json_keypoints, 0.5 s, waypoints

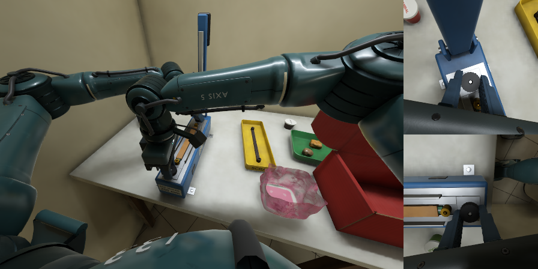R 301 160 94, 0 0 -100, -98 -20 0, 26. L 565 151 97, 40 -24 -88, -53 -85 0, 27. Base. Head 14 40. Camera 111 21 403, 74 19 -64, 25 -97 0
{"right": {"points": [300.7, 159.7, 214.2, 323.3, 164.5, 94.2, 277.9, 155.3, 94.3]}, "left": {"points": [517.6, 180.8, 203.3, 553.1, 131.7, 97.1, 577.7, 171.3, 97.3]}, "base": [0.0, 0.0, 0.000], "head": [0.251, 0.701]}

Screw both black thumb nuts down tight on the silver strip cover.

{"right": {"points": [301.3, 159.9, 214.9, 328.7, 165.4, 94.8, 273.4, 154.8, 94.9]}, "left": {"points": [518.3, 181.9, 203.3, 549.9, 127.9, 97.1, 581.0, 175.3, 97.3]}, "base": [0.1, -0.1, 0.000], "head": [0.251, 0.698]}
